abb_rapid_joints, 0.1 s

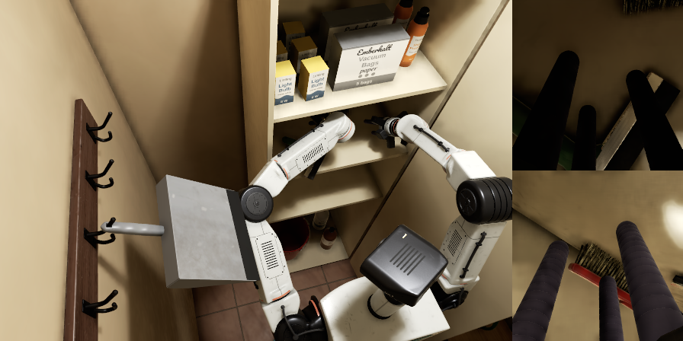R joints 169 1 -8 108 38 -20 61, 707 -293 1255, 72 5 -69, -69 5 -72, 49. L joints 121 10 78 77 59 88 48, 745 -71 1250, 64 -2 -77, 5 -100 6, 49. Torso joints 772. Camera -83 365 2333, 54 -12 -83, -24 -97 -1
T_ROB_R: MoveAbsJ [168.9,1.1,-8.1,107.9,37.7,-20.3,61.2], vmax, fine, tool0;
T_ROB_R: g_MoveTo 49.4;
T_ROB_L: MoveAbsJ [121.2,10.0,77.7,77.4,59.2,87.9,47.8], vmax, fine, tool0;
T_ROB_L: g_MoveTo 48.9;
Set_torso [771.9];

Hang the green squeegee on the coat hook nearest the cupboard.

T_ROB_R: MoveAbsJ [168.8,1.1,-8.1,107.9,37.7,-20.3,61.1], vmax, fine, tool0;
T_ROB_L: MoveAbsJ [125.4,5.7,72.8,74.6,58.8,95.8,45.8], vmax, fine, tool0;
